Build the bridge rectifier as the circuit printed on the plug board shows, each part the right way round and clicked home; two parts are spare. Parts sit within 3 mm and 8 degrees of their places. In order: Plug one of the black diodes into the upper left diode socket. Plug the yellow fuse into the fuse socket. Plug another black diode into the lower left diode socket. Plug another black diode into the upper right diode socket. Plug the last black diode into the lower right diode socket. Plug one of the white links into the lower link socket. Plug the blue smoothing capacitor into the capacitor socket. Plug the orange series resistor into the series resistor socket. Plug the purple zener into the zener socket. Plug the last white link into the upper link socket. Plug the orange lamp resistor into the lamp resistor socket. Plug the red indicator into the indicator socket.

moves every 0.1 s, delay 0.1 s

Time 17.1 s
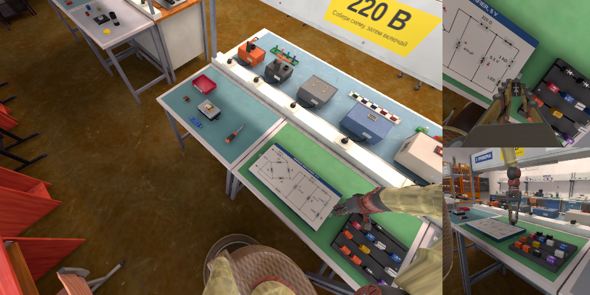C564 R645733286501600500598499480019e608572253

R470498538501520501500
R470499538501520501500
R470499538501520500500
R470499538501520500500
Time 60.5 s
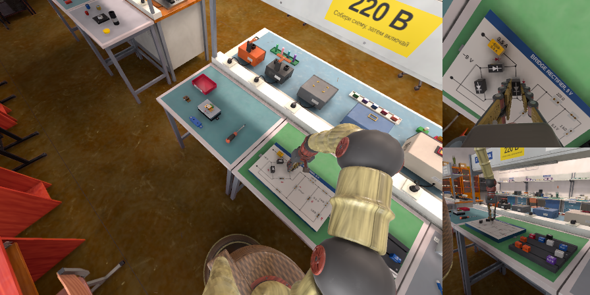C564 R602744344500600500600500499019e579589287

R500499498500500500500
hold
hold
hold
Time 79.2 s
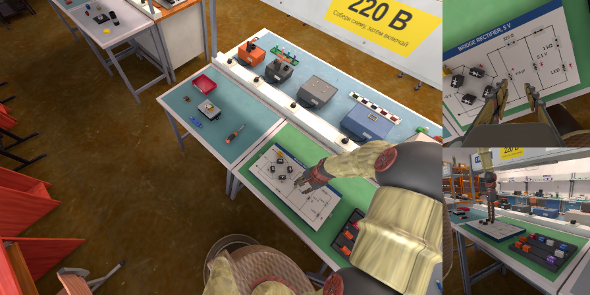C564 R609736312500600500545500411040e584574272

R533498465500480500500
R533498465500480500500
R533498465500480499500
R532499464500480499500
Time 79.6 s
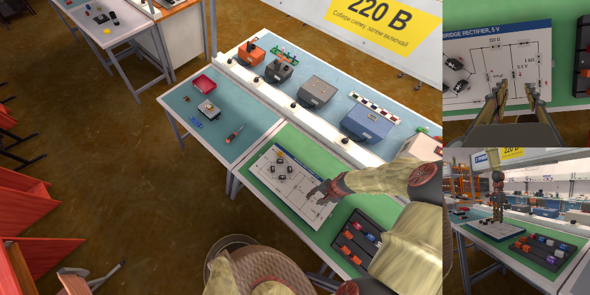C564 R623737298499600501569501427040e594573264

R532498465500480499500
R532498465499480500500
R533498465499480499500
R533499465500480499500
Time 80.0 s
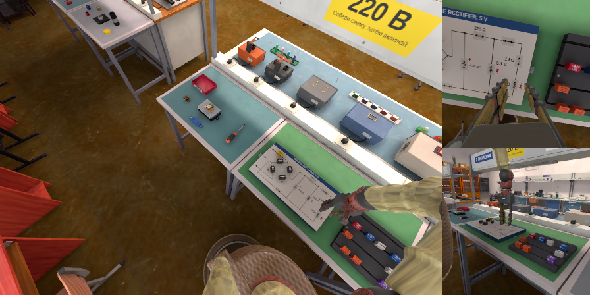C564 R637736284499600500587501450040e603572255

R533499465500480499500
R533499465500480500500
R533498465500480500500
R533498465500480499500
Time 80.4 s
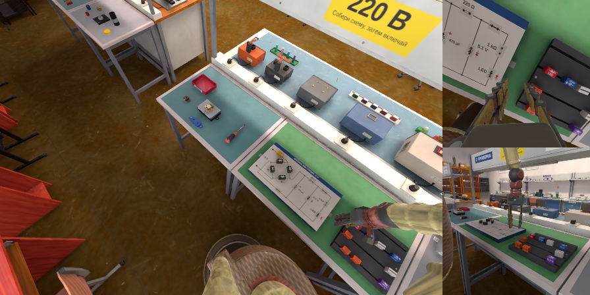C564 R651737270499600501597501477040e611573246

R533498465500479499500
R532499465499480499500
R533499465499480499500
R533499465500480499500
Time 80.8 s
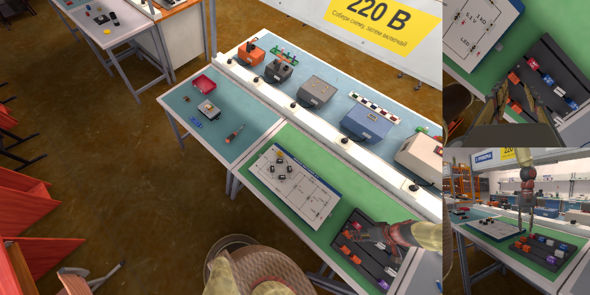C563 R664737256499600500600501505040e619575236

R533498466500480500500
R532499466500480500500
R533499466500480499500
R532499465500480499500
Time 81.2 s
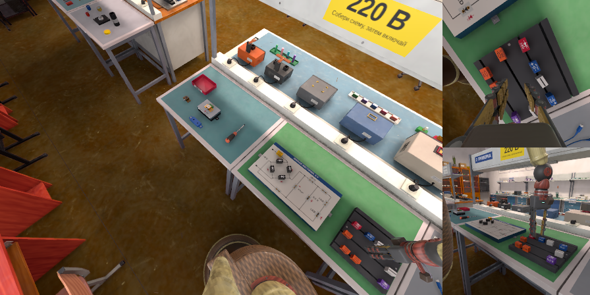C563 R679737242499600501594501534040e625578227

R532499466499480499500
R530501467499480499500
R527505471500480499500
R523509476500481499500
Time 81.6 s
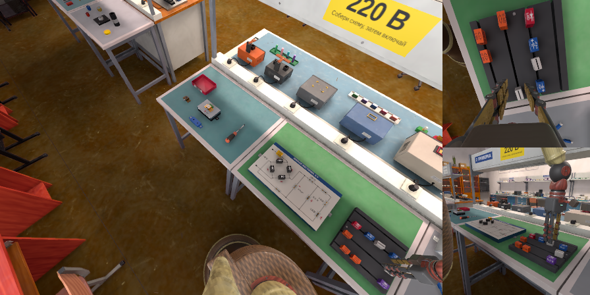C563 R692738228499600500580500560040e631583218

R514511483500484500500
R508510491499487499500
R503506497499492499500
R499503500
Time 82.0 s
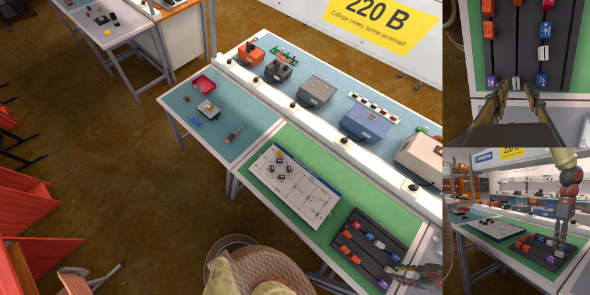C563 R698743222499600500565501576040e635589214

hold
hold
R499498500
hold
hold
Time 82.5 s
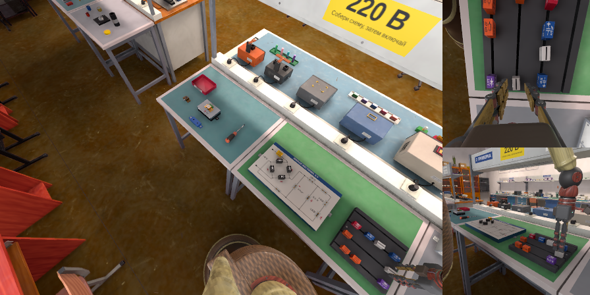C563 R698743222500600500564501576040e636590214

hold
R498498501
R497498502
hold
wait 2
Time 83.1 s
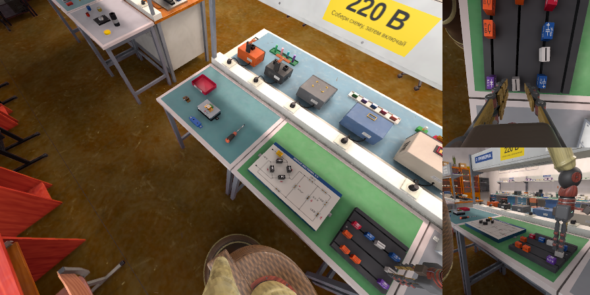C563 R698743222500600500565501576040e636590214

R498504500
R498510499
R498515500500499500500
R499516500500499499460
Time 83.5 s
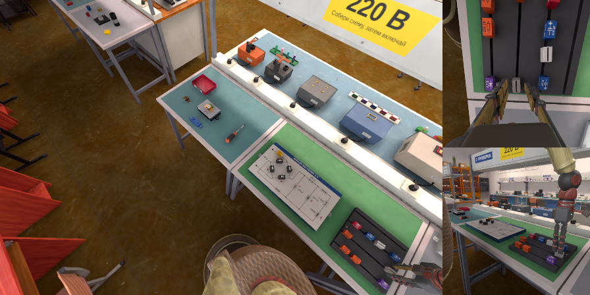C563 R698746222499600500564501576040e637592214

R498513500
R498508500
hold
hold
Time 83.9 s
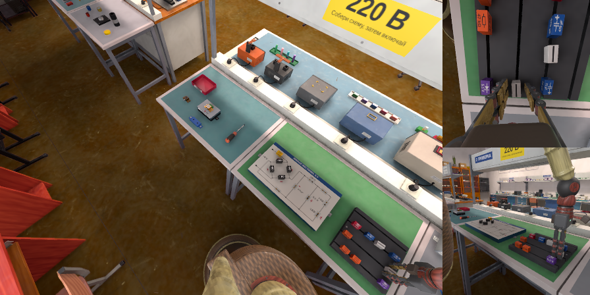C563 R698752222500600500564500577038e638596214

hold
hold
hold
hold
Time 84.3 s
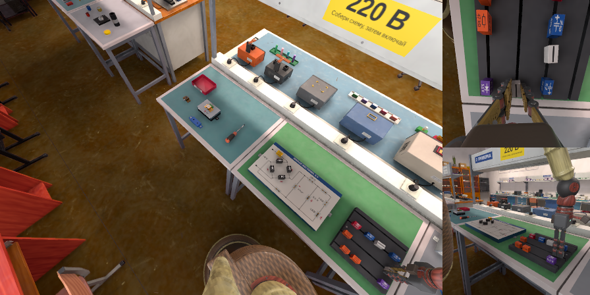C563 R698752222500600500564500577020e639596214

hold
R499493500
R498486500
R498474500
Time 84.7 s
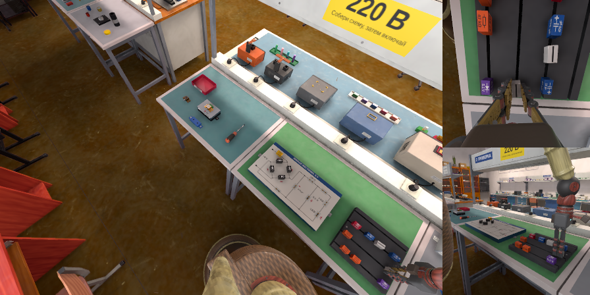C563 R698751222500600500564500577019e638596214

R497466502
R493465506
R485472511500501501500
R474482520
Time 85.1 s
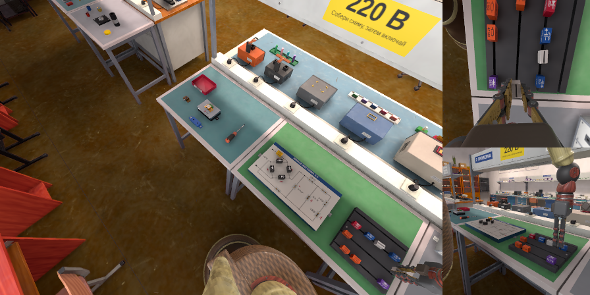C563 R696738224501600500564500577019e634586215

R466489528
R459495533500501500500
R457497535
R455499535
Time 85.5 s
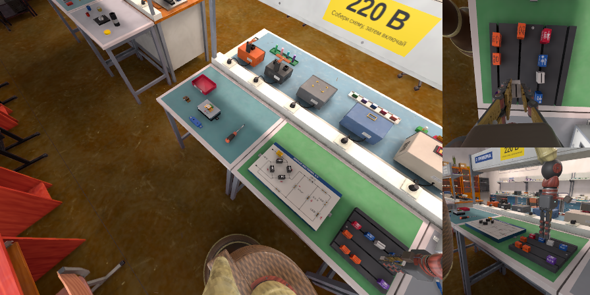C563 R682735235501600499565500576019e627578221

R456498535501501501500
R456498535
R457498535500501501500
R456499534
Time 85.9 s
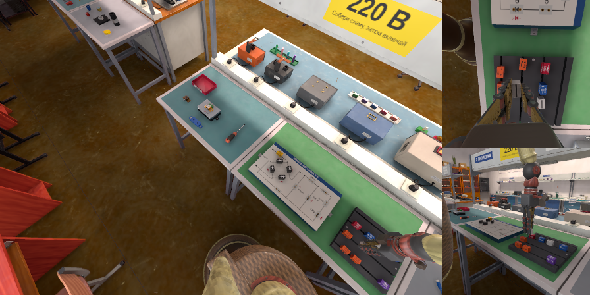C563 R664735249500600500566500575019e619573230

R457498535
R457498535501501500500
R456498534
R457498534
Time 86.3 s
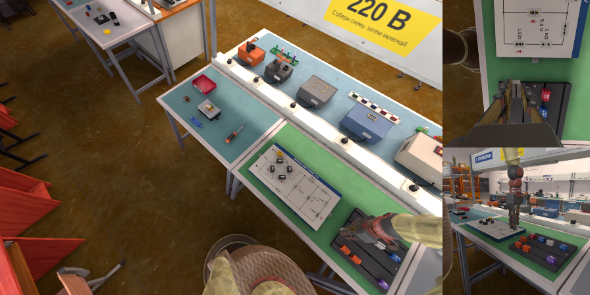C563 R646735264501600499567500574019e611570240

R457499535501501501500
R457499535
R458499534501501501500
R458498534
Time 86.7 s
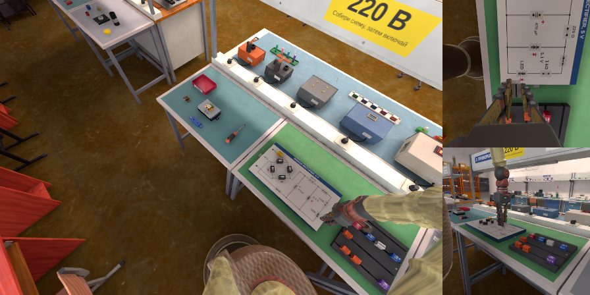C564 R628735278501600499568500574019e600569251

R457498534500501501500
R457498535
R458499535501501500500
R458499535
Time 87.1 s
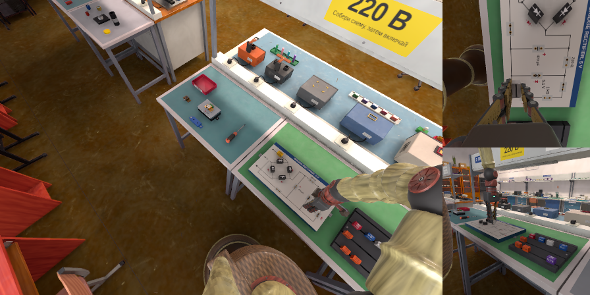C564 R610735292500600499569501573019e589568261

R458499534501501501500
R459500534
R460503533501501501500
R466509528
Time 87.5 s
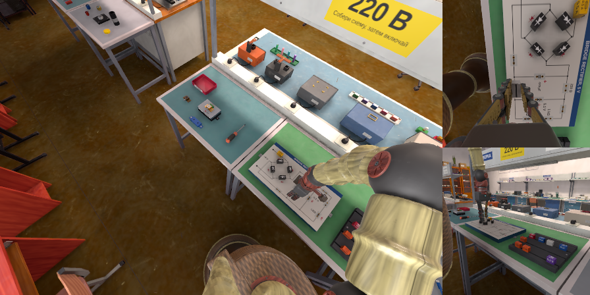C564 R593735306500600499569500572019e577569269

R474515522501501501500
R484519513
R492519506
R498513501501501500500
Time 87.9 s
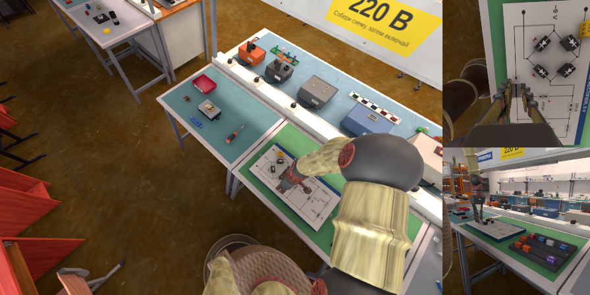C564 R583742314500600499570501571019e571575277

R500506499
hold
R499499499
hold
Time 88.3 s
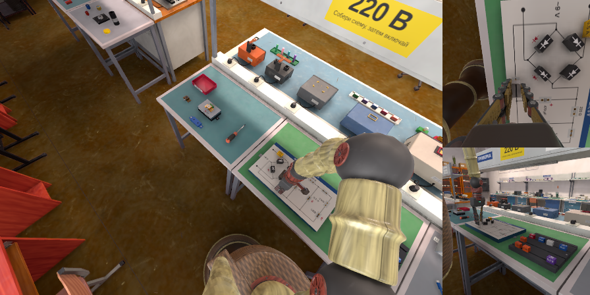C564 R583745315500600500571500571019e571578279

hold
hold
hold
R501498497
hold
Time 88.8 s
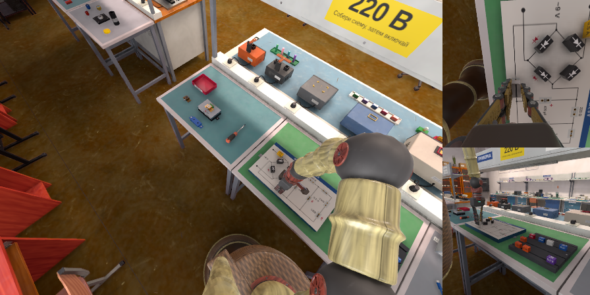C564 R583745315500600500571500571019e571578279

R501498497
hold
hold
hold
R499501499
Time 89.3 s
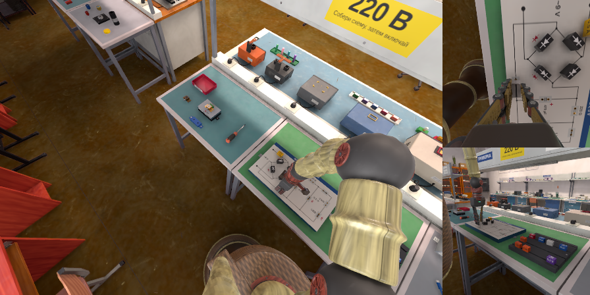C564 R583745314500600500571500571019e571578279

R499504499
R499506499
R499506499
R499507498
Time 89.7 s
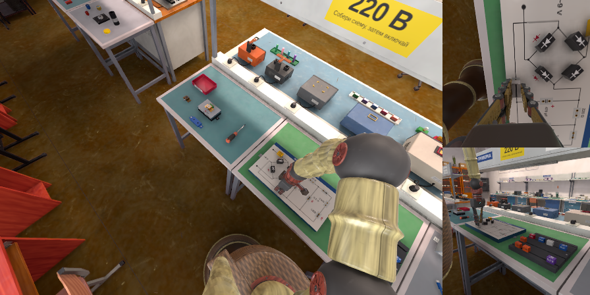C564 R583748314500600500571500571019e571580280

R500509498
R500511497
R500510497
R500510497
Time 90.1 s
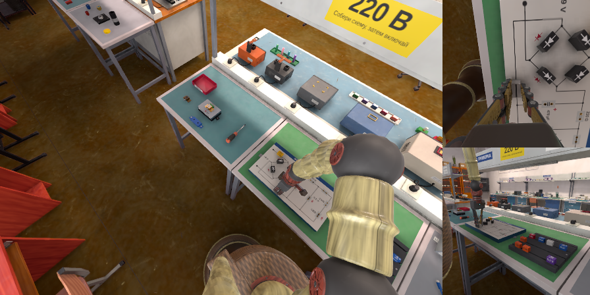C564 R583751315500600500571500570019e572583282

R500510497
R500511497
hold
hold
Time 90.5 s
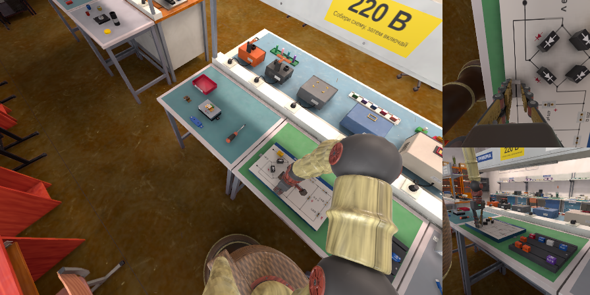C563 R583751316500600500571500570019e573584284

R500505497
R500500498
R500498498
R500497499
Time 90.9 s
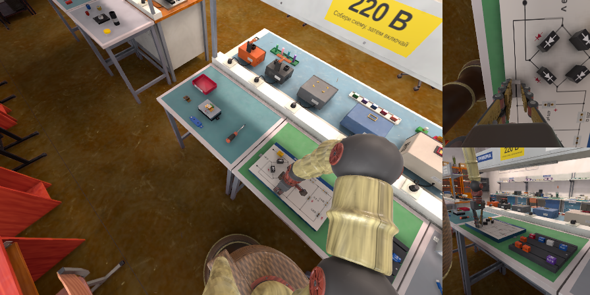C564 R583751315500600500571500571019e572583282

R500496499
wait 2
R500499499500500500513
R500500499
R500501499
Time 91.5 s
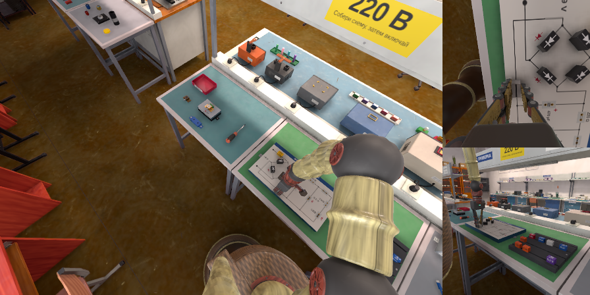C564 R583751314500600500571500571019e572583281

hold
hold
hold
hold
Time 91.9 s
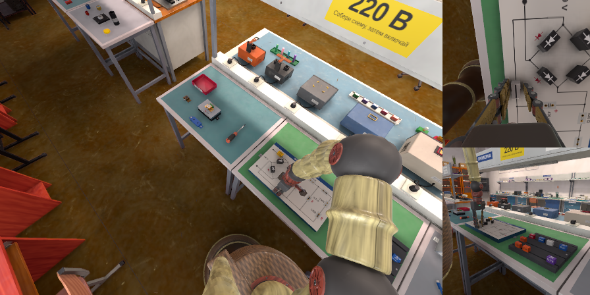C564 R583752314500600500571500570032e572584282

hold
hold
R500492498
R500484498
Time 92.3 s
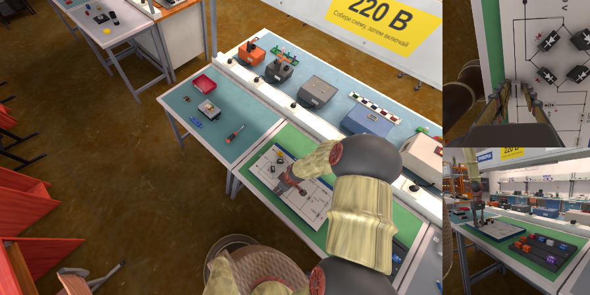C564 R583751314500600500571500570032e572584282

R502473498
R506467495500500500508
R516469490
R526478484
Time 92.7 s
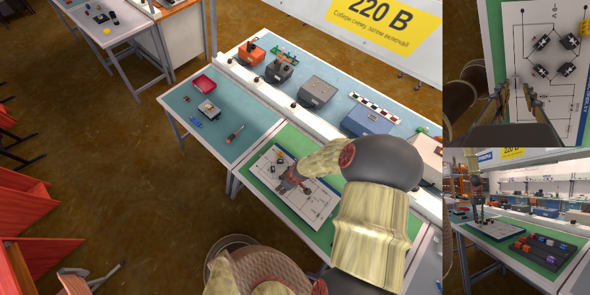C564 R585741313500600500571500571032e571576277

R536488479
R543495475
R546498473
R547499472
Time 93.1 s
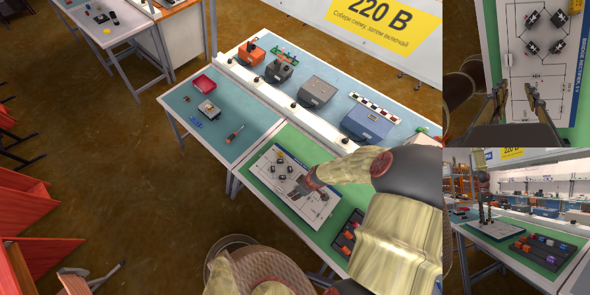C564 R600737305499600500571500571040e580571270

R546498473
R546499473
R547499473
R547499472
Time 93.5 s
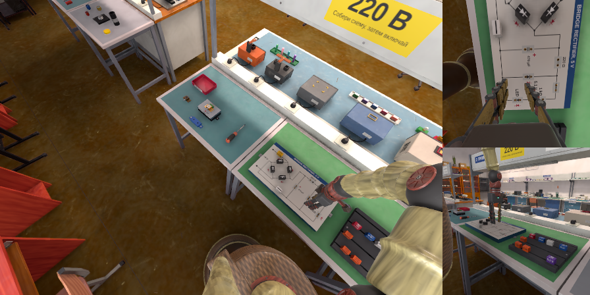C564 R620737294499600500571500571040e592572262

R547498473
R547499473
R547500472
R547499472
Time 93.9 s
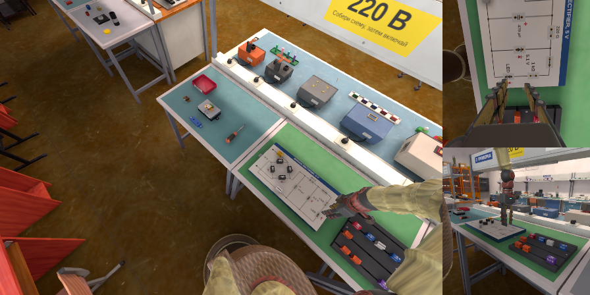C564 R639737284499600500571501571040e603573254

R548498473
R547499473
R547499473
R547499473
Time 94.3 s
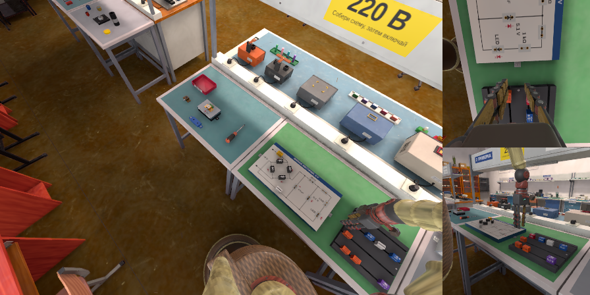C564 R659737273499600500571501571040e613576246

R547500473
R545502473
R541506476
R534509480
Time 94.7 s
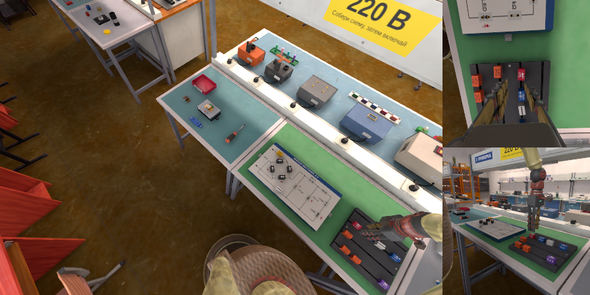C563 R678738262499600500571501571040e623581239

R522511487
R512511493500500499500
R504508497
R500503499
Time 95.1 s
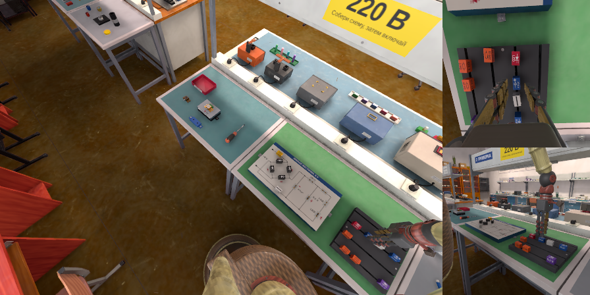C563 R687743258499600500571501571040e629588235

hold
hold
hold
hold
hold
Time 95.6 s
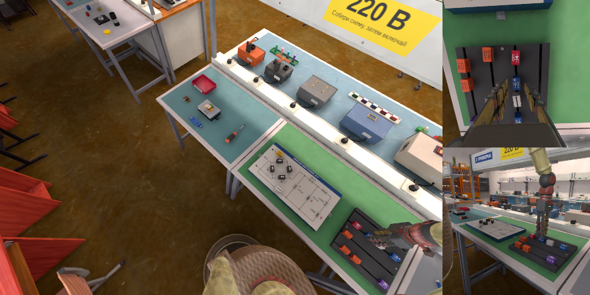C563 R687743258500600500571500571040e629589235

hold
R498498501
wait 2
R499499500
hold
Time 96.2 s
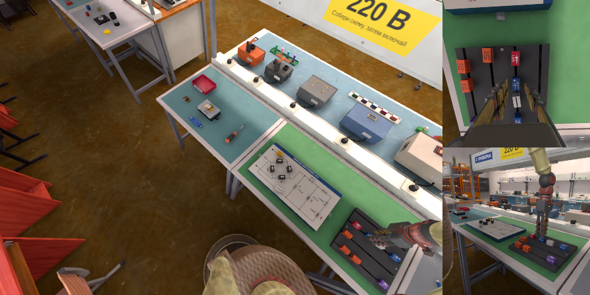C563 R687743258500600500571500571040e629589235

hold
R499503500
R498509500500499500500
R498515499
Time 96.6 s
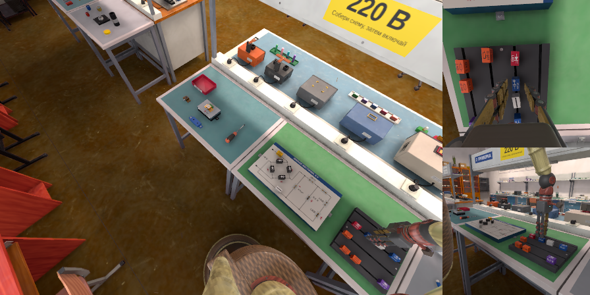C563 R687745258500600500571500571040e630590236

R499517499500500500460
R499513499
R499507500
R499502500
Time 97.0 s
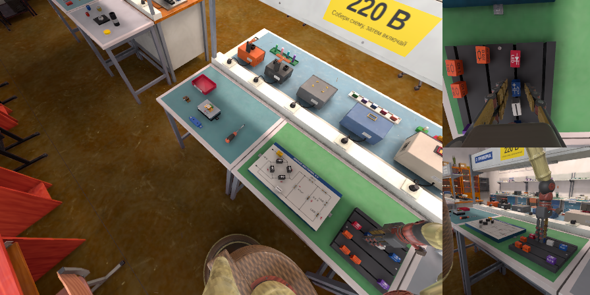C563 R687751258500600499571501571040e632595236

hold
hold
hold
hold
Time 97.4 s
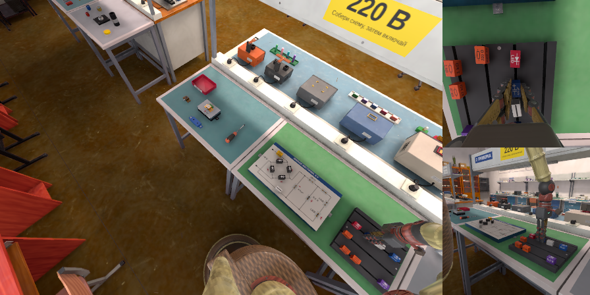C563 R687752258500600500571500571020e632596236

hold
hold
R499493499
R498486499
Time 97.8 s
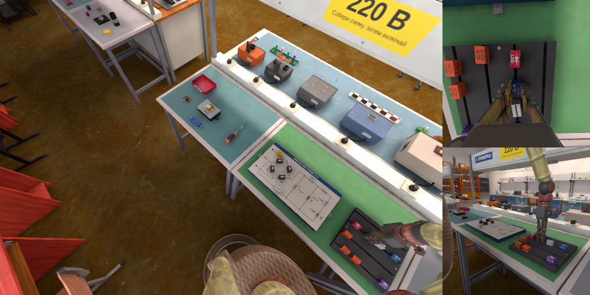C563 R687752258500600500571500571019e632596236

R499474500
R498466501500501500500
R494465505500506500500
R486472509500511501500
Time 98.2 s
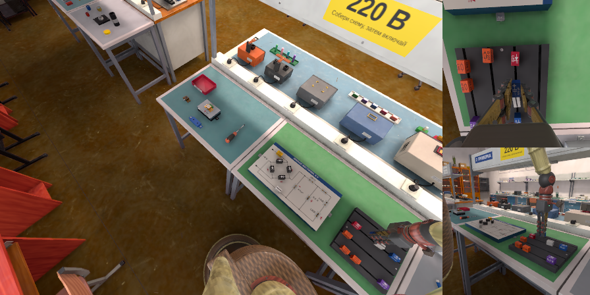C563 R686741258500600500572500570019e629589235

R477482517500515501500
R469490524500518500500
R463496528499519500500
R461497530500519500500
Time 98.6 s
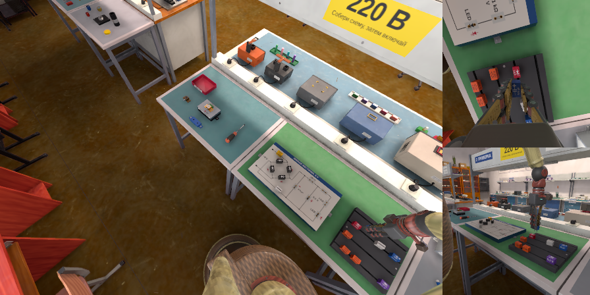C563 R676735266500600500586500552019e622581239

R460498530500519501500
R461499530500520500500
R461499529500520500500
R461498529501519500500
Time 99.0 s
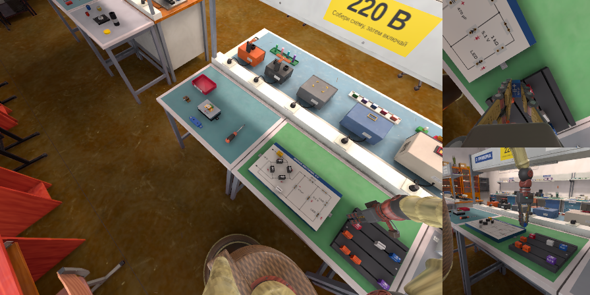C564 R660735279501600499597500526019e615577247

R461498529501519501500
R462498529501519501500
R462498529500519501500
R462499529500519500500
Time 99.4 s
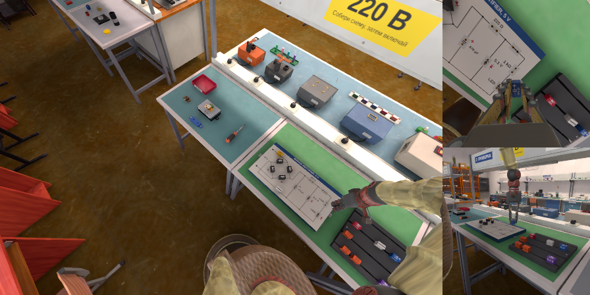C564 R644735291500600499600500499019e606575255

R462499529501520500500
R461498529501520500500
R461498528501519501500
R462498528500519501500
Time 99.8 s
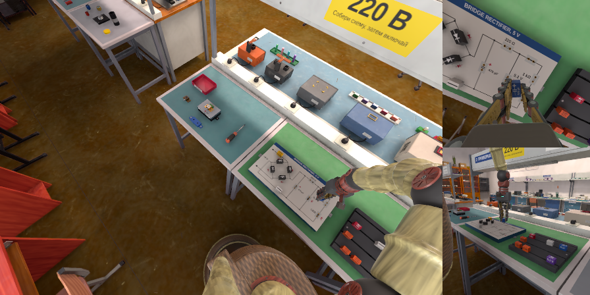C564 R628735303501600500596499471019e596574263

R463501528500519501500
R464503528500519500500
R469510523501519500500
R476515517501519500500
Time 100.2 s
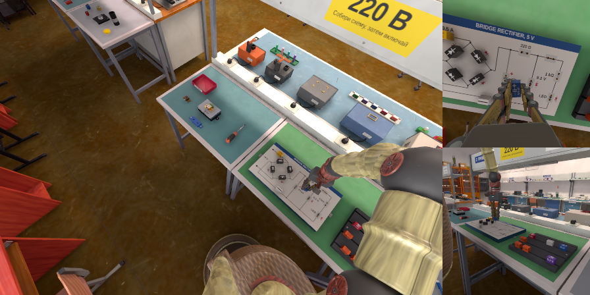C564 R613736315501600499584499446019e587575271

R486519509501516501500
R493518504501511501500
R498513500501506500500
R500506499
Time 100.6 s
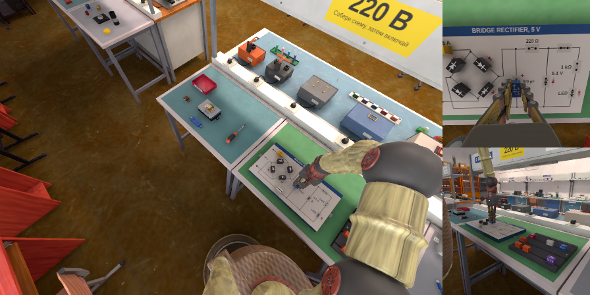C564 R607744319499600500571500430019e585581276

hold
R499499498500500500500
hold
R500498499
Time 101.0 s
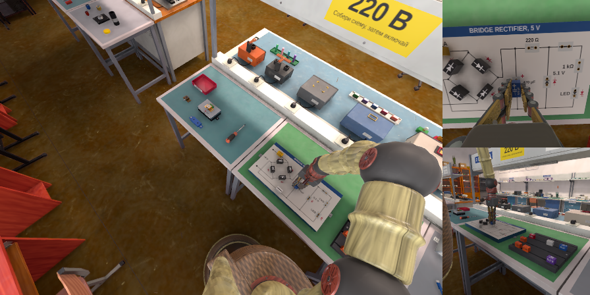C564 R607745319500600500571500429019e585583277

hold
hold
R500498498
R501498498
hold
